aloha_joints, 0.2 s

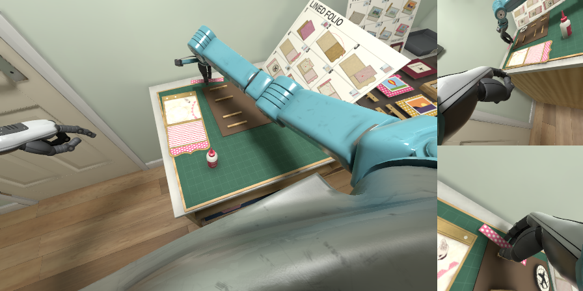R joints 64 11 -38 54 8 -76 46, 692 -227 73, -3 -5 -100, 92 -40 -1, 18, tips 15 28 125, 21 60 125, 4 61 125. L joints 71 69 -67 116 84 -53 -5, 472 237 157, 3 -3 -100, -65 76 -4, 0, tips 32 -78 94, 29 -110 121, 5 -40 64. Torso joints 293. Base. Camera 135 -28 531, 46 -21 -86, -41 -91 0
[1.242, 1.196, -1.167, 2.028, 1.464, -0.926, -0.092, 0.00, 0.032, -0.078, 0.094, 0.029, -0.110, 0.121, 0.005, -0.040, 0.064, 1.126, 0.184, -0.655, 0.941, 0.143, -1.330, 0.804, 0.19, 0.015, 0.028, 0.125, 0.021, 0.060, 0.125, 0.004, 0.061, 0.125, 0.293, 0.000, 0.000, 0.000]

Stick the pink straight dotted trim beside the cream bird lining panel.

[1.241, 1.196, -1.167, 2.028, 1.465, -0.926, -0.093, 0.00, 0.032, -0.078, 0.094, 0.029, -0.110, 0.121, 0.005, -0.040, 0.064, 1.126, 0.185, -0.656, 0.942, 0.142, -1.331, 0.805, 0.15, 0.015, 0.031, 0.124, 0.021, 0.059, 0.125, 0.004, 0.061, 0.125, 0.293, -0.001, 0.000, 0.093]
